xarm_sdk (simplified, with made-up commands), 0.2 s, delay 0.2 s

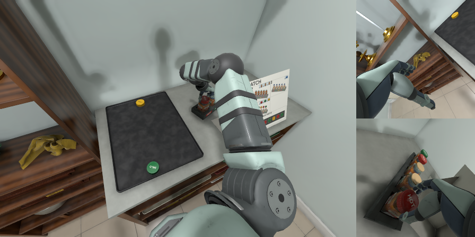R 496 -560 117, -1 0 -100, -15 -99 0, 65, tips 12 -1 104, 20 77 105, 6 76 105, -8 34 50. L 380 228 321, 0 0 -100, -100 0 0, 81, tips 13 10 103, 18 -89 104, 3 -89 105, -11 -90 102. Base. Head -39 49. Camera 116 -49 640, 51 -41 -75, -63 -78 0
right.set_servo_cartesian([495.6, -560.2, 117.2, -180.0, 0.5, -8.9])
right.set_gripper_position(681)
right.move_thumb(12.0, -0.8, 104.4)
right.move_index(20.2, 76.7, 105.3)
right.move_middle(5.5, 76.1, 105.5)
right.move_ring(-8.0, 34.0, 49.5)
left.set_servo_cartesian([379.5, 228.2, 321.0, 180.0, 0.0, -90.1])
left.set_gripper_position(850)
left.move_thumb(12.6, 10.3, 103.3)
left.move_index(17.7, -89.0, 104.3)
left.move_middle(3.4, -89.5, 105.3)
left.move_ring(-10.6, -90.1, 102.1)
base.move(0.0, 0.0, 0.0)
head.move(-38.7, 48.6)

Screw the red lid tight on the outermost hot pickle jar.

right.set_servo_cartesian([496.5, -558.2, 117.0, -179.9, -0.3, 31.3])
right.set_gripper_position(692)
right.move_thumb(13.0, 0.2, 104.4)
right.move_index(20.2, 77.8, 105.2)
right.move_middle(5.5, 77.7, 105.4)
right.move_ring(-8.0, 33.7, 54.8)
left.set_servo_cartesian([379.2, 227.9, 321.2, 180.0, 0.0, -90.1])
base.move(0.1, 0.1, 0.0)
head.move(-38.6, 48.6)
